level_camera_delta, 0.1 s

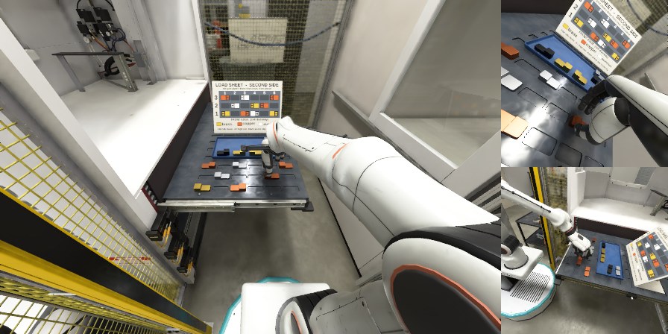R 79 501 547, 3 100 2, 1 -2 100, 33, tips 21 39 176, 34 93 178, 9 94 178, -15 60 83, -32 59 75. Base. Head 0 42. Camera 562, 0 67 74, 100 0 0

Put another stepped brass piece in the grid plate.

R485478534499500501501t500500500i500500500m500500500r501496506l501497507 B500500500
